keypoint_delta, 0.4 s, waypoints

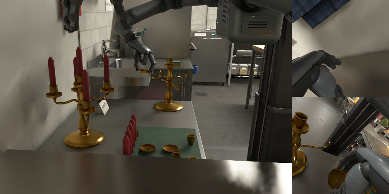R -8 244 1235, -1 100 -1, 89 1 -46, 50, tips 16 14 124, 27 80 125, 6 80 124, -13 42 57. L -94 19 555, 0 100 0, 86 0 51, 96, tips 17 13 122, 29 -106 123, 6 -107 125, -18 -107 121. Base. Camera 1280, 0 30 95, 100 -1 0

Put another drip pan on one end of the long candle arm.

R513484596513500492488499510t502511499i499494500m500495499r500501499 L500499500500501500500501500
